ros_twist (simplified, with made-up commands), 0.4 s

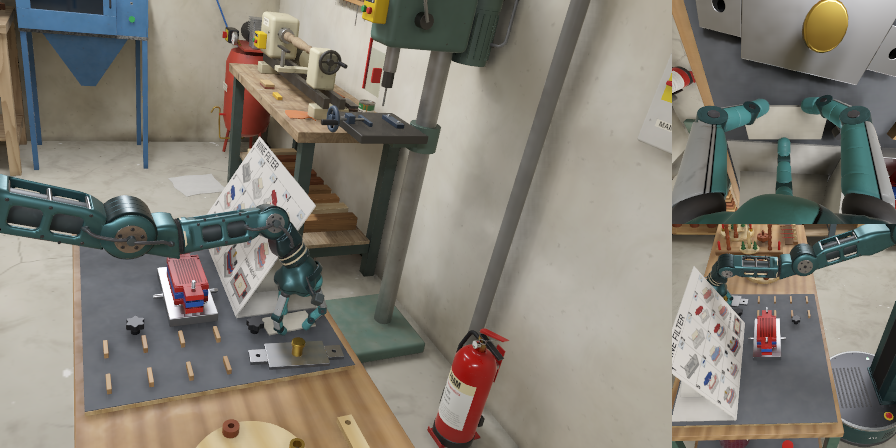R 727 -17 29, 0 0 -100, -89 46 0, 55, tips 0 -29 151, 28 16 151, -40 23 153. Base. Camera 304 -897 757, 44 78 -44, 90 -42 14

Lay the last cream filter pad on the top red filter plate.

twist: {linear: {x: 0.002, y: -0.018, z: 0.045}, angular: {x: 0.03, y: 0.00, z: -0.09}}
gripper: {position: 0.040}
thumb: {thumb_x: 0.000, thumb_y: 0.000, thumb_z: 0.000}
index: {index_x: 0.000, index_y: 0.000, index_z: 0.000}
middle: {middle_x: 0.000, middle_y: 0.000, middle_z: 0.000}
cmd_vel: {linear: {x: 0.000, y: 0.000}, angular: {z: 0.000}}
